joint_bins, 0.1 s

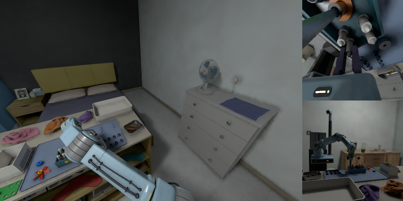R joints -40 64 -31 55 7 80 102, 665 314 89, 0 -1 -100, 93 -37 0, 15. Torso joints 517. Base. Camera 17 138 729, 74 -44 -50, -51 -86 0

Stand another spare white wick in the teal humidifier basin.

128 129 128 128 128 127 128 36 128 128 128 128
